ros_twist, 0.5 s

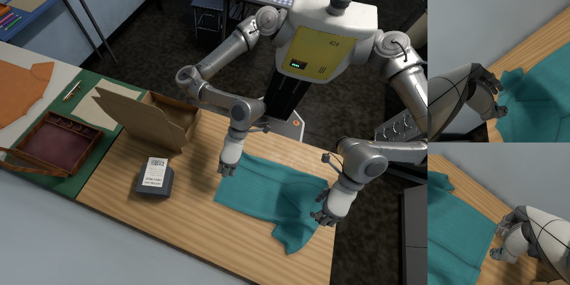R 655 -190 107, 1 0 -100, 100 -5 1, 37, tips 14 24 134, 25 77 135, 6 78 135, -11 77 131. L 701 137 106, 1 0 -100, -100 5 -1, 37, tips 14 -24 134, 25 -77 136, 7 -78 135, -11 -78 131. Base. Camera 902 -184 812, -41 -13 -90, -33 95 1

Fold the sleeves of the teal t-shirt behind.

right_twist: {linear: {x: 0.092, y: -0.007, z: -0.004}, angular: {x: 0.00, y: 0.00, z: 0.00}}
right_gripper: {position: 0.026}
right_thumb: {thumb_x: 0.001, thumb_y: 0.006, thumb_z: 0.001}
right_index: {index_x: 0.000, index_y: -0.006, index_z: 0.000}
right_middle: {middle_x: 0.000, middle_y: -0.008, middle_z: 0.000}
right_ring: {ring_x: 0.000, ring_y: -0.004, ring_z: 0.000}
left_twist: {linear: {x: 0.113, y: -0.036, z: -0.003}, angular: {x: 0.00, y: 0.00, z: 0.00}}
left_gripper: {position: 0.029}
left_thumb: {thumb_x: 0.001, thumb_y: -0.009, thumb_z: -0.002}
left_index: {index_x: 0.000, index_y: 0.008, index_z: -0.002}
left_middle: {middle_x: 0.000, middle_y: 0.006, middle_z: 0.000}
left_ring: {ring_x: 0.000, ring_y: 0.004, ring_z: 0.000}
cmd_vel: {linear: {x: 0.000, y: 0.000}, angular: {z: 0.000}}
